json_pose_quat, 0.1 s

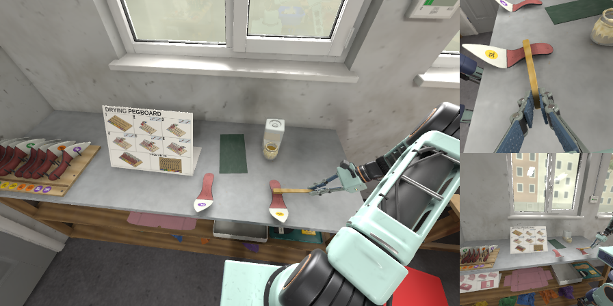R 445 -176 45, 0 68 -74, 99 9 9, 13. Base. Head 6 49. Camera -2 143 761, 66 7 -75, 10 -99 0
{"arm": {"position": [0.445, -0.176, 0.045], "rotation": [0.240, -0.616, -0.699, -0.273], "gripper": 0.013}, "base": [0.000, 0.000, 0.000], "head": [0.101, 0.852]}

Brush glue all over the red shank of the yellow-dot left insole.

{"arm": {"position": [0.447, -0.207, 0.045], "rotation": [0.237, -0.617, -0.701, -0.270], "gripper": 0.009}, "head": [0.098, 0.850]}
